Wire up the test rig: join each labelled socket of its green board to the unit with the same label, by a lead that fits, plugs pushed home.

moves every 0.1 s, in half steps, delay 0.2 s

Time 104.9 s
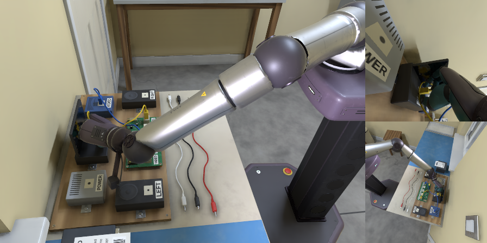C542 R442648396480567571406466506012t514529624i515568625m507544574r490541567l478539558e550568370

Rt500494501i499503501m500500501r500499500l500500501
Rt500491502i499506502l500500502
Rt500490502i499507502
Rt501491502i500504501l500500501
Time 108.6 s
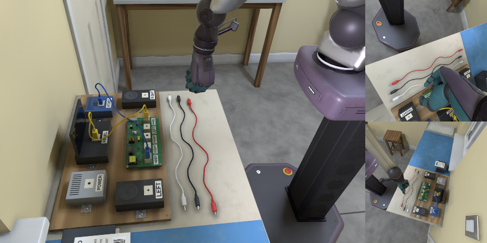C542 R514625432457578546545562436015t515525624i515567625m506544574r490540566l479539559e574501402

R517552544535452442500e439646377
R512552540537454443500e451664379
R510552539537456443500e463682386
R508552537537456441500e478696399
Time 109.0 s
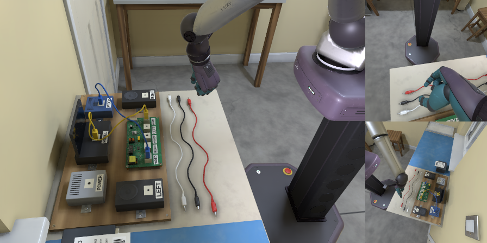C542 R520634441471582550579550464015t515525624i515567625m506544574r490540566l479539559e563519384

R503550535536460445500e490696418
R492548529533464448500e499690441
R474544521528472457500
R454540511522480467500
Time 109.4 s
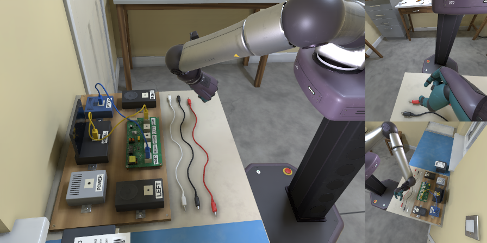C542 R521642447484578561597524495015t515525624i515567625m506544574r490540566l479539559e558550367

R437534504514488479500
R429528499
R436520497e490586518
R453512496e496572511
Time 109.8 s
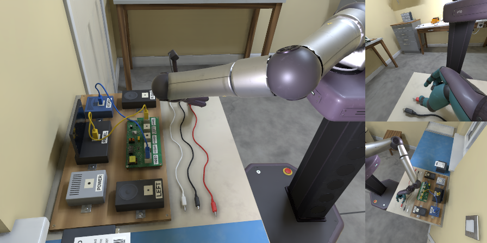C542 R515649450492571570599502510015t515525624i515567625m506544574r490540566l479539559e555572365

R472508496
R485504499
R495502502
hold
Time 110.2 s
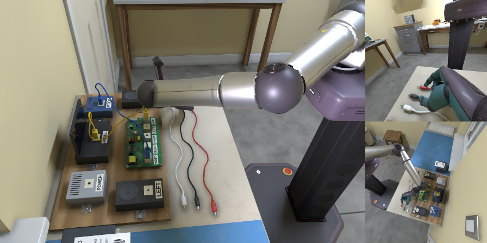C542 R506651449492571570599500511015t515525624i515567625m506544574r490540566l479539559e553583368

hold
R499502508i500499500
R498508518t501508499i501491498m500500499l500500499
R495516532t500503500i500498500m500500501l500500501
R493522544t501509498i501491498m500500499r500500499l500500499
